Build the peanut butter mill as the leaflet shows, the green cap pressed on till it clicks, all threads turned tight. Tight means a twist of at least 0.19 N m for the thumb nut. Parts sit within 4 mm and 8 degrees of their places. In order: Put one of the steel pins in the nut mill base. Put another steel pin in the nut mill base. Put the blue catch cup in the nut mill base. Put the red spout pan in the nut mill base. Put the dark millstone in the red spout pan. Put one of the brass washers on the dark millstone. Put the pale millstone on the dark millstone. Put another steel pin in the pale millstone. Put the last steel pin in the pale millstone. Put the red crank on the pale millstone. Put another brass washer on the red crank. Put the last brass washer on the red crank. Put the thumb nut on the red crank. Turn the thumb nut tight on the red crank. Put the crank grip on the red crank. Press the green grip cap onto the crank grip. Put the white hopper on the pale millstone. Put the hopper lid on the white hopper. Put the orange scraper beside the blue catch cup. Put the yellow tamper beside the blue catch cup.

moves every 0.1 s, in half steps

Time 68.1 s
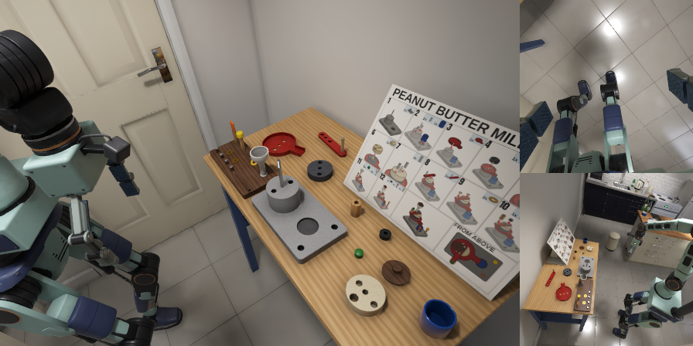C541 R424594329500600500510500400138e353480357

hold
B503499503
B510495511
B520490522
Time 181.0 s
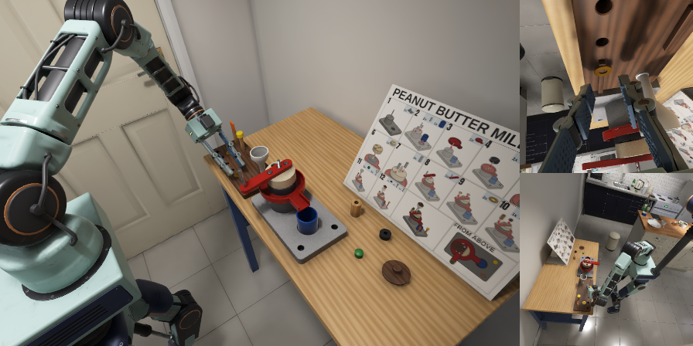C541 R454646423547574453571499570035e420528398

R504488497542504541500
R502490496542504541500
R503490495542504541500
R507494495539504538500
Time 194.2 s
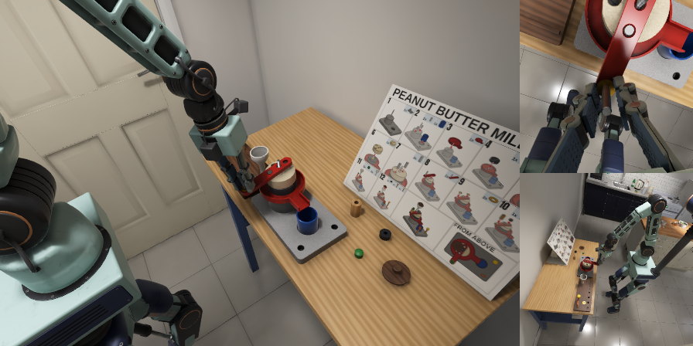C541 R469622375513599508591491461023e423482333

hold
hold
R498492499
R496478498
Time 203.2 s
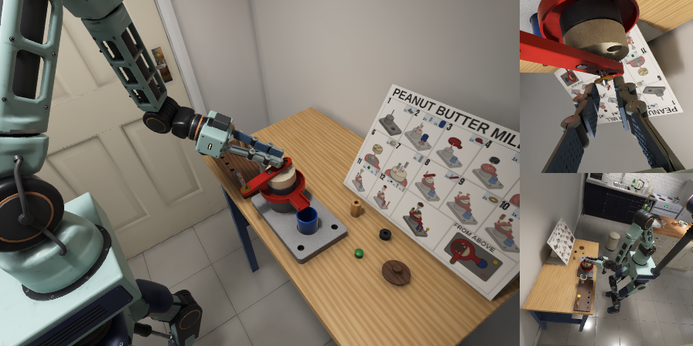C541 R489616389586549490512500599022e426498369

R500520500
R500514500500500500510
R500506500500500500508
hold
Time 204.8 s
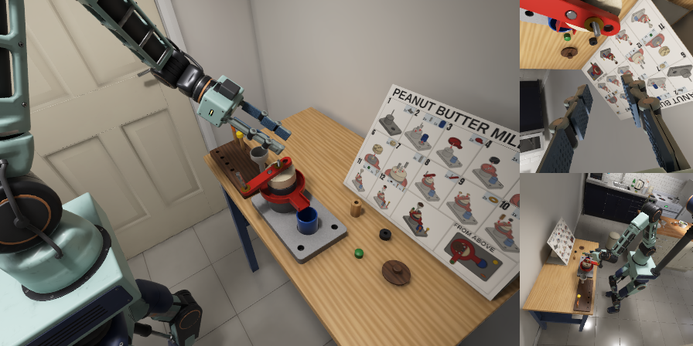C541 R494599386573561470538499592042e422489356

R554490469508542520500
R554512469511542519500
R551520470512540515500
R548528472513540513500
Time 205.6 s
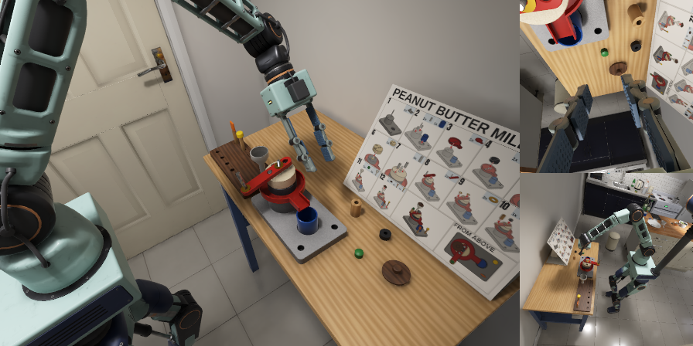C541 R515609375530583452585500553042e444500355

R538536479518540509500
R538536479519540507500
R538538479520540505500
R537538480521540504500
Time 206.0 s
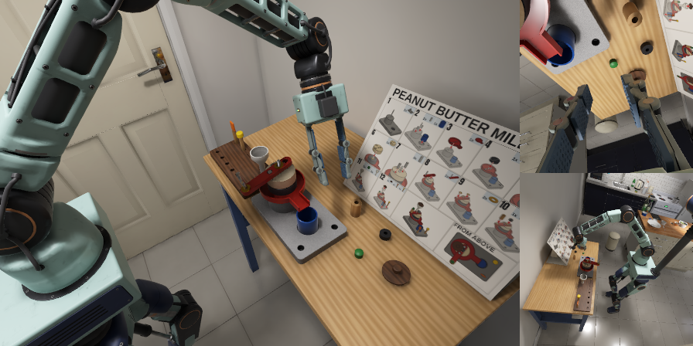C541 R523617370511590458597500524042e456508353

R537538480521540504500
R539538480520540501500
R539540480521540499500
R539540480521540497500
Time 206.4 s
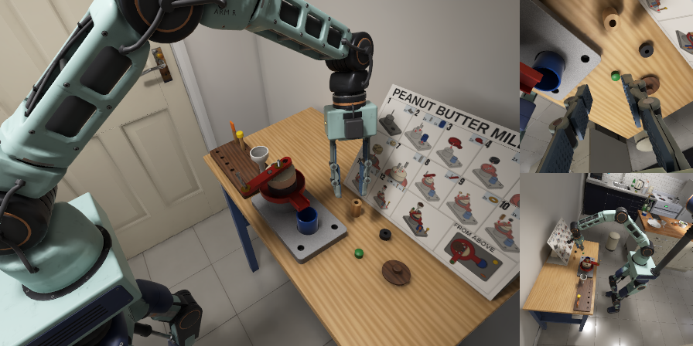C541 R531626366498596471600500494042e465516347

R541540481521540497500
R542542479521540495500
R545544478519540494500
R548548475520540492500
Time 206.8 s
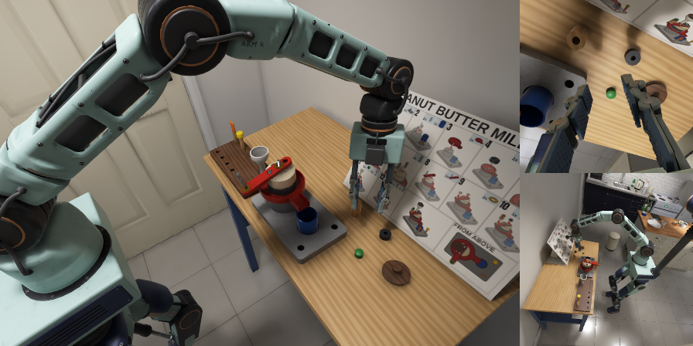C541 R541635361495599487593500464042e473524340

R550550476518538491500
R545548478516534490500
R536544482513526491500
R524534488508518493500
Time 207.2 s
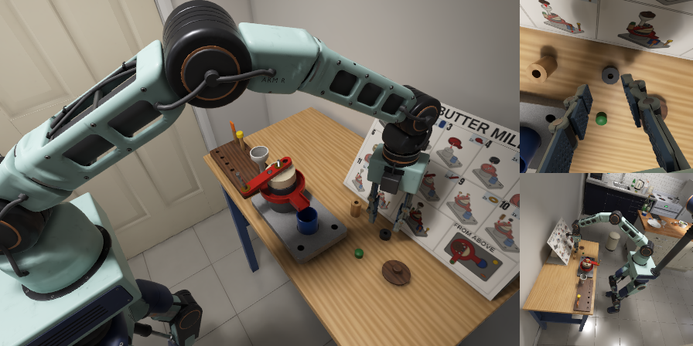C541 R550645357499600499582500443042e478531334

R515524492504512496500
hold
hold
hold
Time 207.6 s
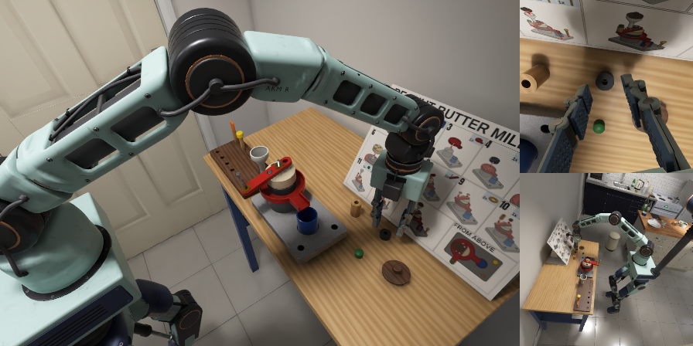C541 R551647356500600500580500440042e479533333

R499500502
hold
hold
R500512500
R500524500
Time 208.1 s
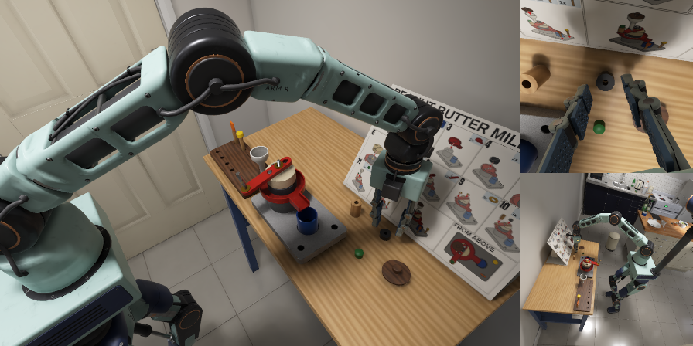C541 R551648356500600500580500440042e479534333

R499536502
R499538502
R498532499
R501518498
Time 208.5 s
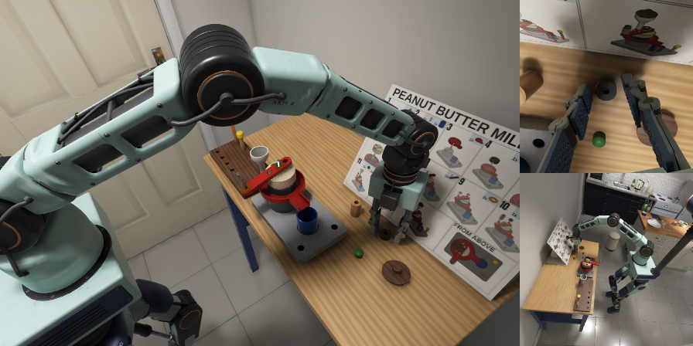C541 R551656356500600500580500440042e481538334

hold
R500502500
R500500500500500500478
hold
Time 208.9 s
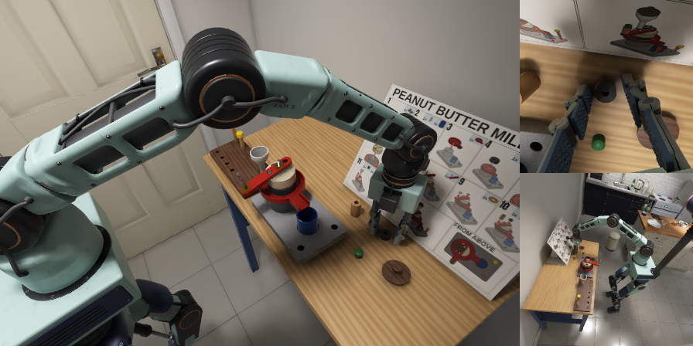C541 R551657356500600500580500440042e481539334

hold
hold
hold
hold
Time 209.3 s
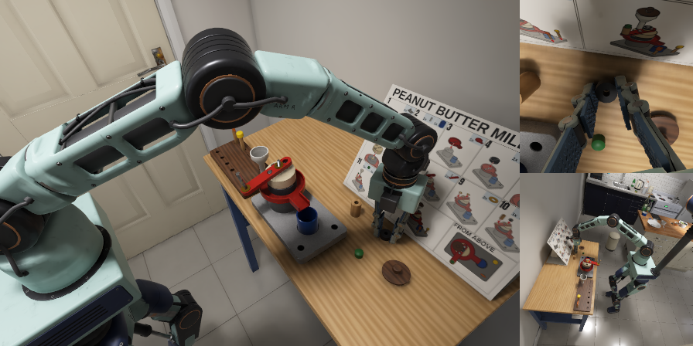C541 R551657356500600500580500440025e481539334

R500500500500500500493
hold
hold
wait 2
R497486501500502500500
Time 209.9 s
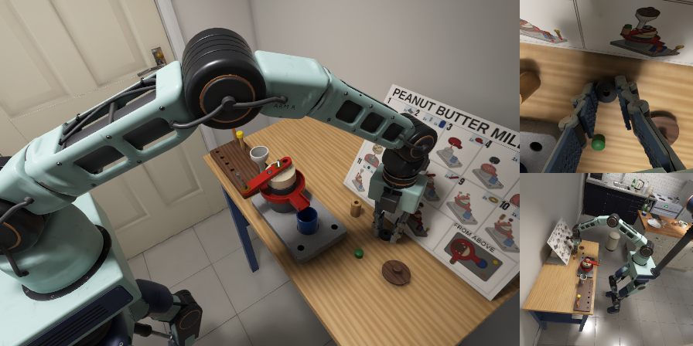C541 R551657356500600500580500440025e481539334

R494468504500506500500
R478446513500512500500
R460434522500520500500
R442428531500526500500
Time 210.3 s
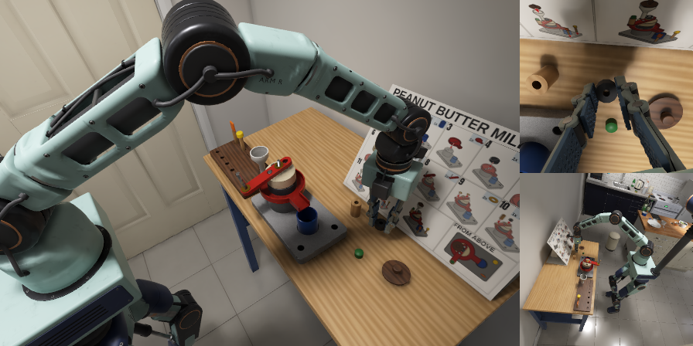C541 R546646359501600500574500433025e477528335

R432430537499530502500
R426434541499532502500
R424436544499534502500
R422438543499536502500
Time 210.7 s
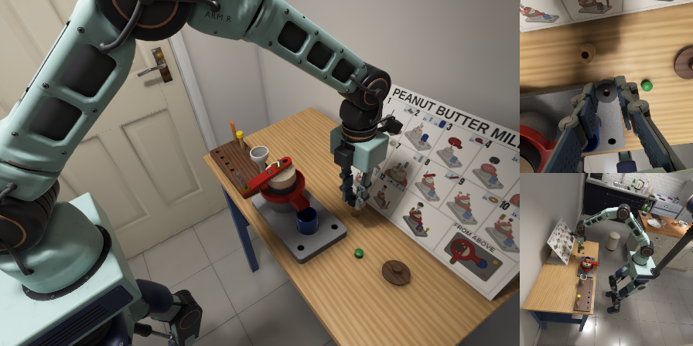C541 R531632367501600500556499417025e464511340

R425438543498538504500
R425440543499538502500
R422438543501538503500
R423438542501536503500
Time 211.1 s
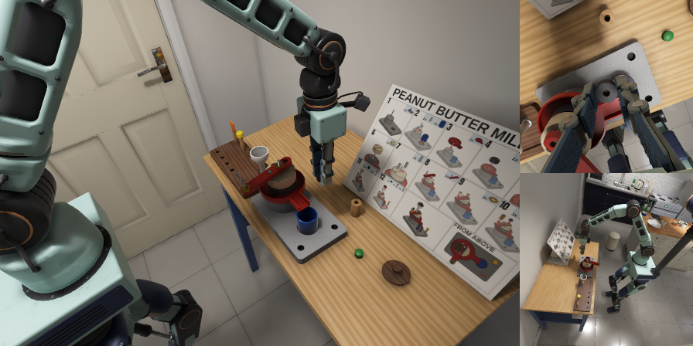C541 R514619377501600500531500405025e449498344

R425440543499534502500
R427448542499530502500
R428458540499524502500
R442482531499518502500
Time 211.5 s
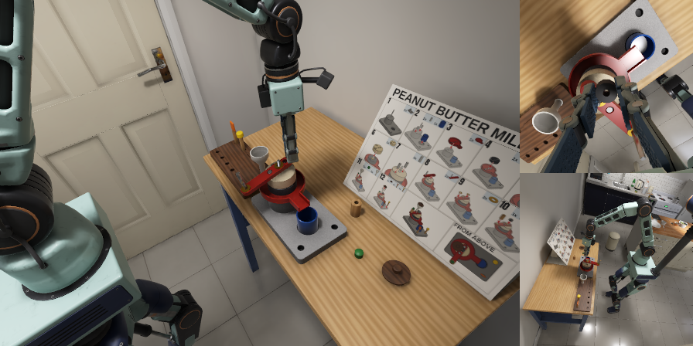C541 R498607385500600500509500400025e435490345

R457506523499514502500
R477520515502510501500
R490522506502506501500
R497514501
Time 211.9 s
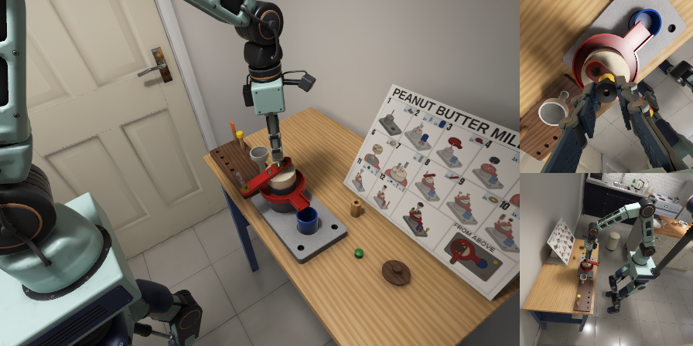C541 R491610389500600500501500400025e433489347

hold
hold
hold
R502506501500502500500
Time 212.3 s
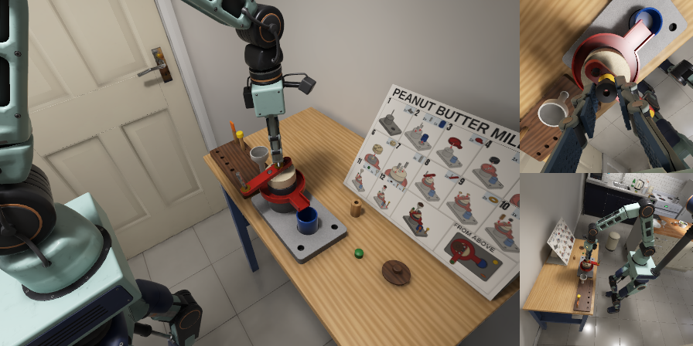C541 R491610389500600500500500400025e434489347

R502512501500506500500
R502516501
R500516500
R498514499
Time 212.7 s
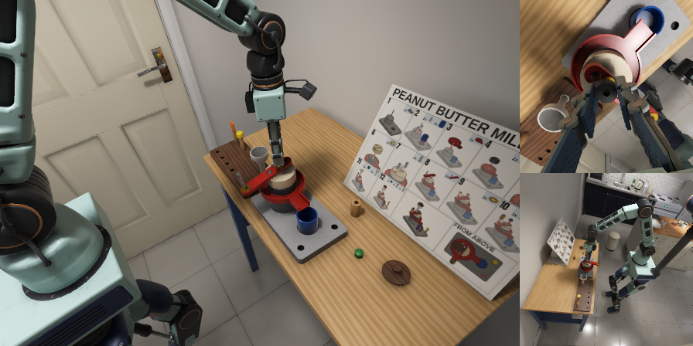C541 R492614389499600500498500400025e435491348

R500510500501500498510
R500506500501500498505
hold
hold
hold
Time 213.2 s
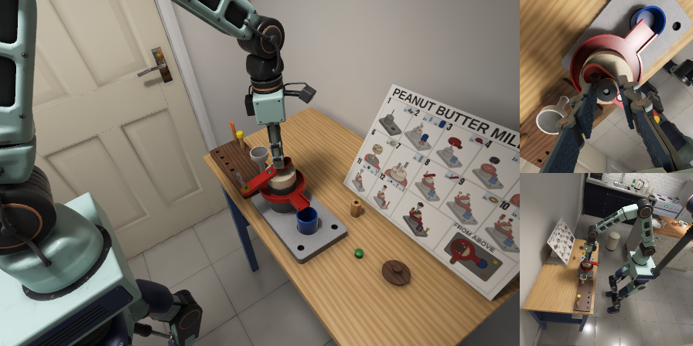C541 R492615389500600500498500400030e435491348

R500504500
R500510500e510504498
R500514500
R500514500
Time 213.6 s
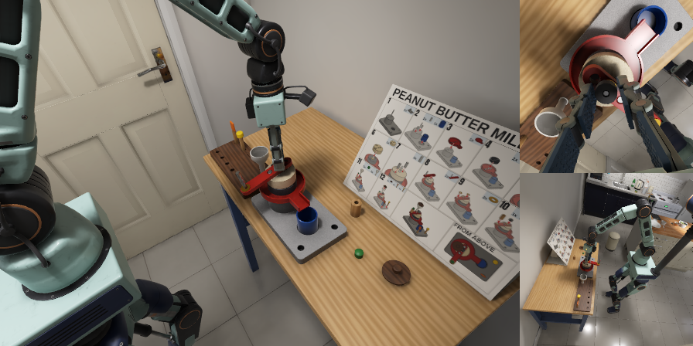C541 R492617389500600500498500400031e436491348

R500514500
R500514500
hold
hold
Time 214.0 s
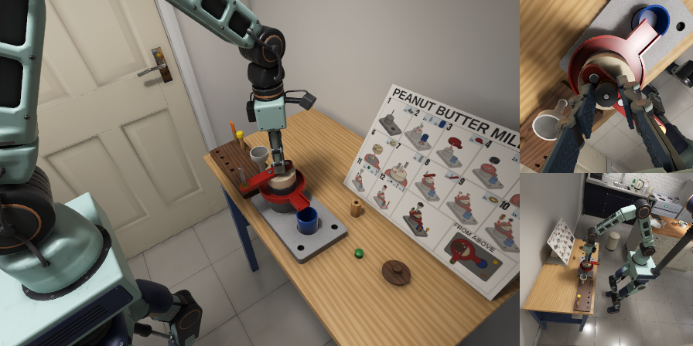C541 R492619389500600501498501400031e438492349

hold
R500502500498500499493
hold
hold
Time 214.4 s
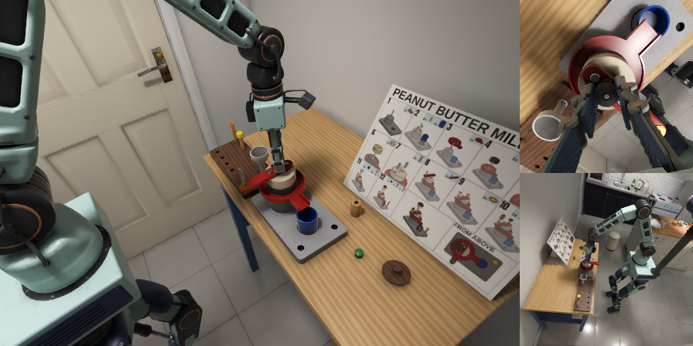C541 R492619389501600500498500400025e437492349

R498502499499500502497
hold
hold
R500502500500518500500
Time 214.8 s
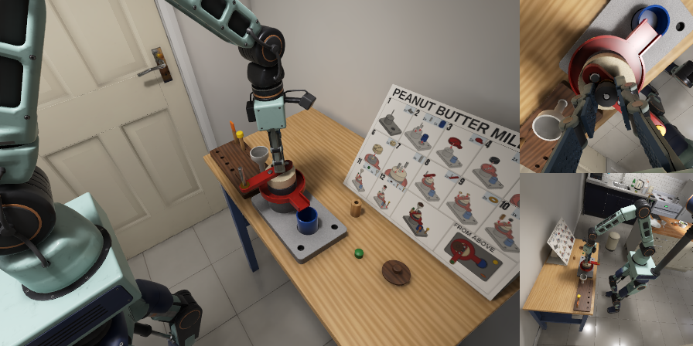C541 R492619389501600500496500400025e437492349

R500502500500562500500
R500502500500600500500
R500502500500614500500
R500502500500616500500
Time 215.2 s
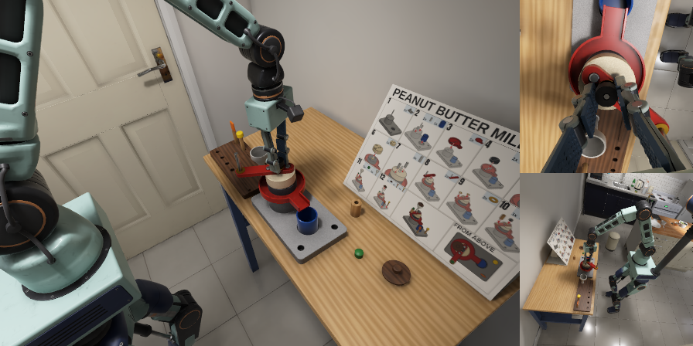C541 R492619389501600500432501427025e435492353

R500502500500616500500
R500502500500616500500
R502502501500616500500
R502502501500616500500
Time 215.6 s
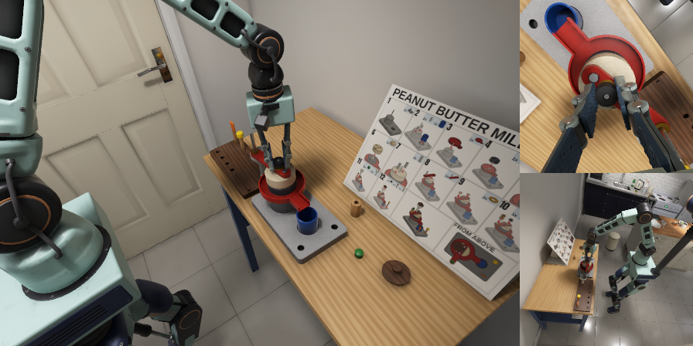C541 R491619389500600500400500504025e431493359

R502502501500618500500
R502502501500618500500
R503502499500616500500
R503502499500598500500
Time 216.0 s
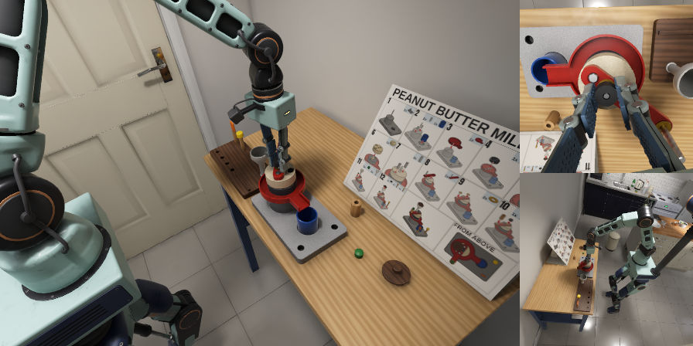C541 R491619389500600500438500578025e426495365

R503502499500554500500
R503502499500516500500
hold
R503502499500500500500
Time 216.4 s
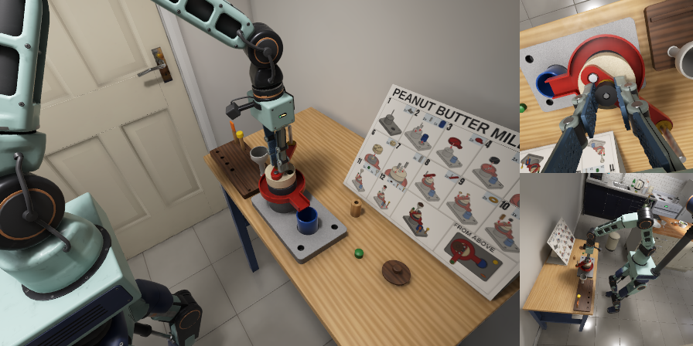C541 R491619389500600500450500586024e425496367

R503502499500500500510
hold
R502496501500494500500
R500486500500484500500
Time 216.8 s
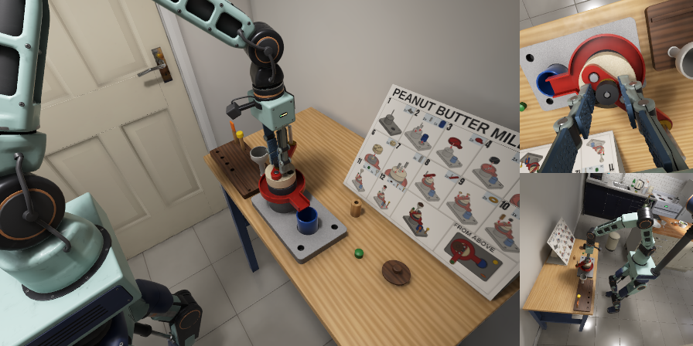C541 R492618389500600500448500585035e425496367

R499480502500462500500
R500488500500426500500
R502496501500400500500
R500500500500390500500
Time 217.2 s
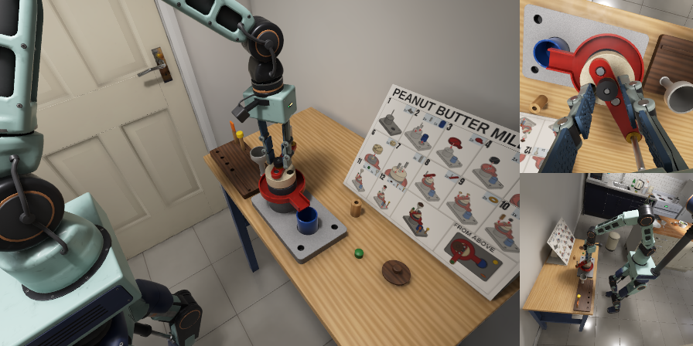C541 R492616389500600500410500543035e427494362

R500500500500388500500
R500500500500388500500
R500500500502388501500
R500500500502388501500
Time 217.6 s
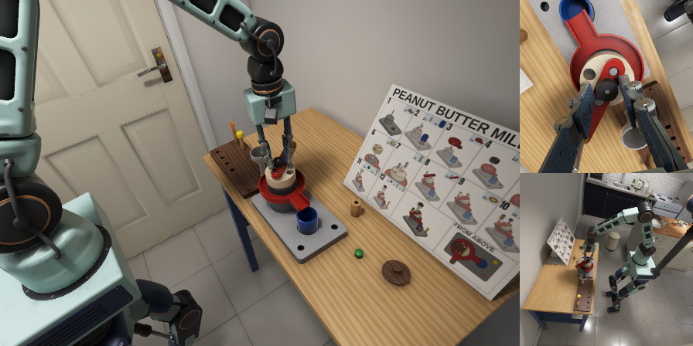C541 R492616389500600500408500461035e430492357

R500500500500388500500
R499500502500388500500
R499500502500388500500
R501500498500390500500
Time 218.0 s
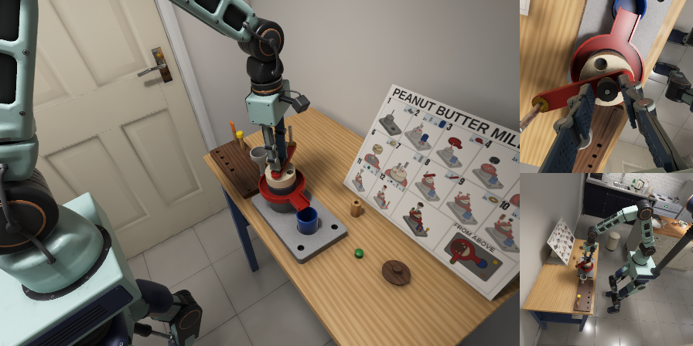C541 R492616389501600500468500405035e434491352

R501500498500388500500
R500500500500388500500
R500500500500388500500
R500500500500388500500
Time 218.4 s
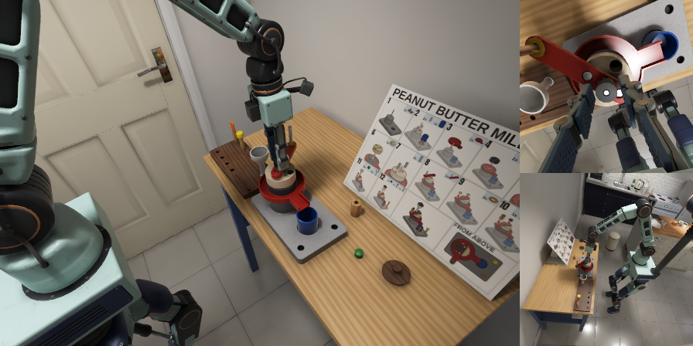C541 R492616389501600500549500413035e437491347

R500500500500388500500
R498500499500388500500
R498500499500388500500
R500502500500388500500
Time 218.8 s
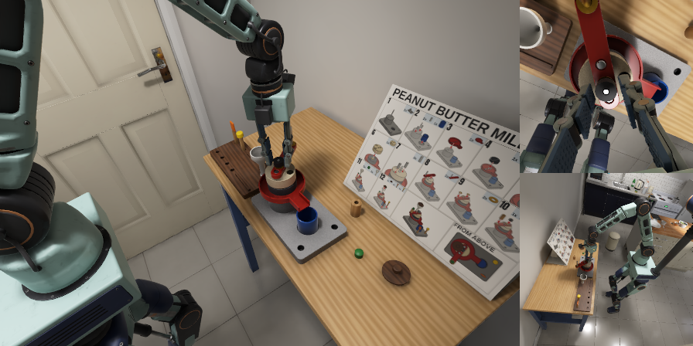C541 R491616389501600501598499478035e440491342

R502502501500390500500
R502500501500388500500
R500498500500386500500
R500500500500388500500
